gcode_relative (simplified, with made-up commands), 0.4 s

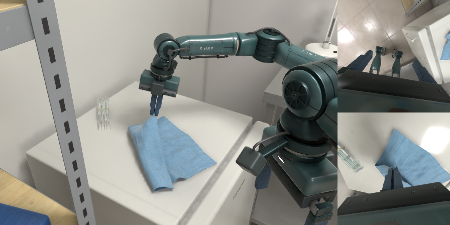R 498 -542 88, 18 0 -98, -90 40 -16, 3. L 416 -5 233, 0 0 -100, 0 -100 0, 110. Camera 661 261 614, -21 -81 -54, -97 25 0

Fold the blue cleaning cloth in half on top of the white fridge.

T1 G91 G1 X-14.0 Y-21.4 Z-10.5 A-2.0 B-1.9 C15.1 S5.6
